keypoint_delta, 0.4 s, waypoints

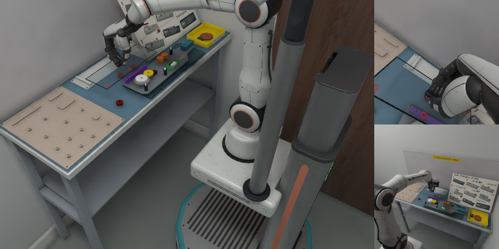R -264 769 1137, 0 100 0, -82 0 57, 8, tips 21 53 175, 33 82 177, 8 82 176, -14 61 79, -31 60 72. Base. Camera 872, 0 70 71, 100 0 0

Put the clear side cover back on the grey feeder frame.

R572500493497500502510500493t502526490i498487495m500488494r500500500l501499501 B500500500
